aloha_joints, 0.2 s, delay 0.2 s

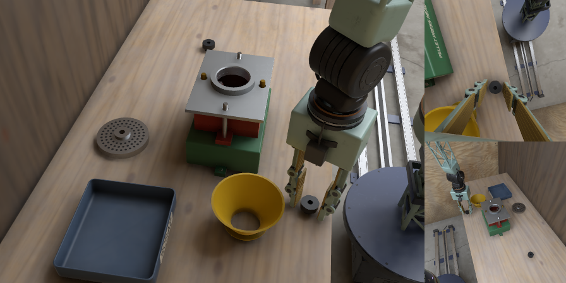R joints -47 43 125 1 12 -21, 448 456 849, 0 0 -100, -92 38 0, 48. Torso joints 164. Camera 543 1009 1555, 13 -69 -72, -98 -19 1
[-0.828, 0.750, 2.177, 0.011, 0.218, -0.363, 0.27, 0.164]

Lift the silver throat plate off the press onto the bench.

[-0.826, 0.686, 2.177, 0.009, 0.282, -0.353, 0.27, 0.164]
